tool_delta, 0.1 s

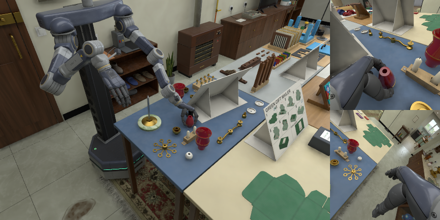R -208 566 798, 0 100 -1, 75 -1 -66, 96, tips 15 -12 123, 21 106 124, 4 106 125, -13 107 122, -28 104 102. L 151 888 984, 10 86 -49, -98 0 -21, 48, tips 15 -13 124, 24 -75 125, 6 -77 125, -10 -40 66, -21 -39 59. Base. Camera 917, 0 63 78, 100 0 0

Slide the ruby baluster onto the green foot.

R500500500t500500500i500500500r500500500 L501499498500500500483t501477496i499509498m500509498r500500498l501500497 B500500500
